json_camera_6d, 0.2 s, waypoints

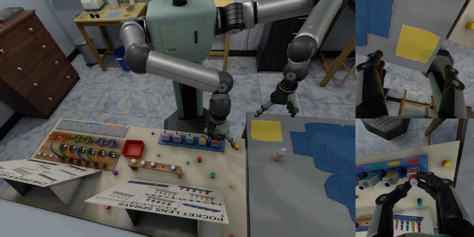R 174 89 790, 12 59 80, 96 15 -25, 10, tips 0 -15 144, 23 12 146, 0 12 147, -23 78 145. L 441 -27 796, 12 59 80, -99 11 7, 126, tips 0 76 145, 23 -74 147, 0 -74 147, -23 -74 147. Base. Camera 1557, -12 -60 -79
{"right": {"position": [0.174, 0.089, 0.790], "rotation": [0.267, -0.791, 0.551, 0.956, 0.147, -0.252], "gripper": 0.010, "thumb": [0.000, -0.015, 0.144], "index": [0.023, 0.012, 0.146], "middle": [0.000, 0.012, 0.147], "ring": [-0.023, 0.078, 0.145]}, "left": {"position": [0.441, -0.027, 0.796], "rotation": [0.051, 0.798, -0.600, -0.991, 0.114, 0.066], "gripper": 0.126, "thumb": [0.000, 0.076, 0.145], "index": [0.023, -0.074, 0.147], "middle": [0.000, -0.074, 0.147], "ring": [-0.023, -0.074, 0.147]}, "base": [0.000, 0.000, 0.000]}

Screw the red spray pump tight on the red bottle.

{"right": {"position": [0.170, 0.088, 0.791], "rotation": [0.691, -0.625, 0.364, 0.713, 0.507, -0.485], "gripper": 0.000, "thumb": [0.000, -0.007, 0.141], "index": [0.023, 0.008, 0.144], "middle": [0.000, 0.005, 0.145], "ring": [-0.023, 0.078, 0.144]}, "left": {"position": [0.441, -0.028, 0.796], "rotation": [0.051, 0.795, -0.604, -0.992, 0.112, 0.064], "gripper": 0.126, "thumb": [0.000, 0.076, 0.145], "index": [0.023, -0.074, 0.147], "middle": [0.000, -0.074, 0.147], "ring": [-0.023, -0.074, 0.147]}, "base": [0.000, 0.000, 0.000]}
